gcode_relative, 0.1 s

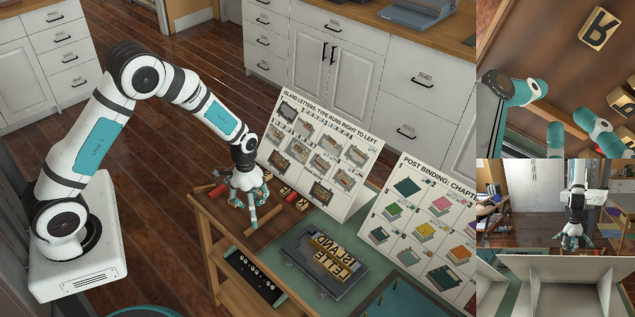R 554 122 74, 3 -8 -100, 99 11 2, 36, tips 0 -26 146, 112 -37 129, 15 21 147, -15 21 147, -111 -36 131. Base. Camera 288 -684 1057, 21 70 -68, 94 -33 -5

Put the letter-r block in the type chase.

G91 G1 X-9.4 Y17.2 Z-2.4 A0.9 B0.6 C5.3 S36.5
